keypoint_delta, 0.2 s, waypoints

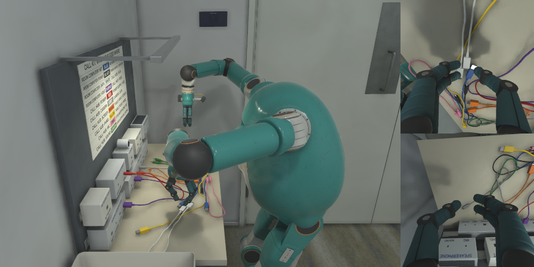R -66 500 1371, -4 100 0, -1 0 -100, 23, tips 0 -20 146, 12 19 146, -12 19 147. L -74 628 926, 1 100 3, -93 0 36, 23, tips 0 21 146, 12 -20 146, -12 -19 146. Base. Camera 682, 0 38 93, 100 1 0

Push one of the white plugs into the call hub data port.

R500500500499500496500500505t500500500i500500500m500500500 L494504493496500502504500498t500500500i500500500m500500500
